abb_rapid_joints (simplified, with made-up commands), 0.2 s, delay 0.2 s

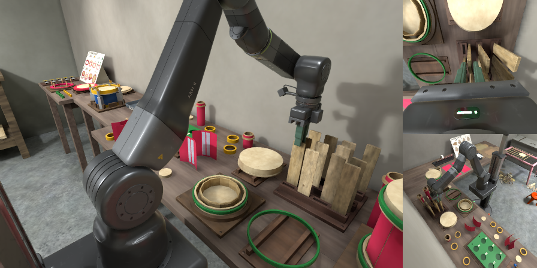R joints 2 42 73 0 64 87, 615 -84 1043, 0 0 -100, 100 2 0, 17. Torso joints 536. Base. Camera -60 -371 1401, 59 67 -44, 74 -67 -2
MoveAbsJ [1.9,42.3,73.3,-0.1,64.3,86.9], v10, fine, tool0;
g_MoveTo 16.7;
Set_torso [535.7];
Set_base [0.0,0.0,0.0];

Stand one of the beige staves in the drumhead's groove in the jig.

MoveAbsJ [2.0,43.1,74.0,0.0,62.8,85.9], v20, fine, tool0;
Set_base [-0.1,0.2,0.0];
